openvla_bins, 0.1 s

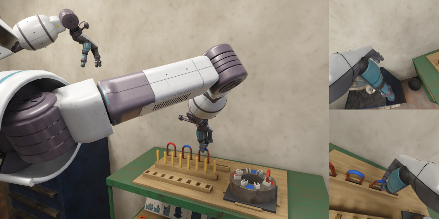R 217 211 1207, 2 98 21, 61 -18 77, 0, tips 21 44 153, 24 72 155, 8 55 93. L -414 -256 1238, 3 98 20, -30 20 -93, 119, tips 21 14 152, 30 -130 154, 6 -130 154. Base. Camera 582, -3 -98 -20

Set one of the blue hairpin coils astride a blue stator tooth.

128 128 128 128 128 128 1 128 126 128 128 130 128 128 128 128 128 128 128 128 128 128 255 128 128 128 128 128 128 128 128 128 128 128 128
